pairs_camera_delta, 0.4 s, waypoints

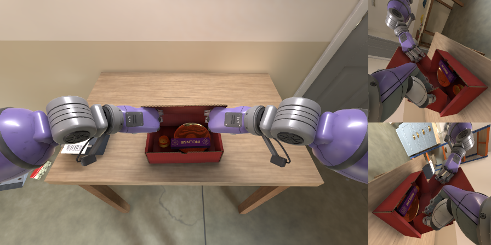R 99 7 499, 0 1 100, -100 -9 0, 0, tips 17 32 124, 25 44 124, 5 47 123, -12 59 120. L -99 5 497, 0 1 100, -100 7 0, 0, tips 16 -32 124, 22 -45 124, 4 -46 123, -12 -56 121. Base. Head 0 52. Camera 547, 0 -62 -79

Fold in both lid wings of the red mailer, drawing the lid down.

R: position x=+1 y=+17 z=+7 rotation rx=+5.5 ry=+0.1 rz=-0.7 thumb thumb_x=+0 thumb_y=+19 thumb_z=-7 index index_x=-6 index_y=-9 index_z=-5 middle middle_x=+0 middle_y=-1 middle_z=+0 ring ring_x=+0 ring_y=+0 ring_z=+0 | L: position x=-5 y=+20 z=+9 rotation rx=+5.2 ry=+0.0 rz=+1.9 thumb thumb_x=+0 thumb_y=+2 thumb_z=+0 index index_x=+0 index_y=-1 index_z=+0 middle middle_x=+0 middle_y=-2 middle_z=+0 ring ring_x=+0 ring_y=-2 ring_z=+0 | base forward=+0 left=+0 turn_left=+0.0 | head pan=+0.0 tilt=-0.1
